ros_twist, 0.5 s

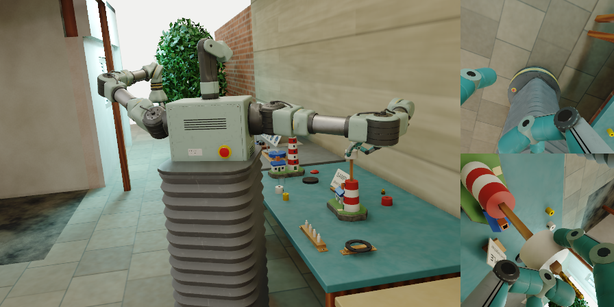R 231 -508 264, 30 61 -73, 32 66 68, 44, tips 0 27 108, 29 12 150, -29 12 150. L 474 400 387, -1 0 -100, 96 -28 -1, 77, tips 0 -26 104, 49 -28 147, -49 -28 146. Base. Camera -1272 -379 643, 94 23 -23, 22 -97 -7

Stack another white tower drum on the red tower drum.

right_twist: {linear: {x: 0.001, y: -0.001, z: -0.154}, angular: {x: 0.00, y: 0.00, z: 0.00}}
right_gripper: {position: 0.029}
right_thumb: {thumb_x: 0.000, thumb_y: 0.000, thumb_z: 0.000}
right_index: {index_x: 0.000, index_y: 0.000, index_z: 0.000}
right_middle: {middle_x: 0.000, middle_y: 0.000, middle_z: 0.000}
left_twist: {linear: {x: 0.000, y: 0.000, z: 0.000}, angular: {x: 0.00, y: 0.00, z: 0.00}}
left_gripper: {position: 0.077}
left_thumb: {thumb_x: 0.000, thumb_y: 0.000, thumb_z: 0.005}
left_index: {index_x: 0.000, index_y: 0.000, index_z: 0.000}
left_middle: {middle_x: 0.000, middle_y: 0.000, middle_z: 0.000}
cmd_vel: {linear: {x: 0.000, y: 0.000}, angular: {z: 0.000}}
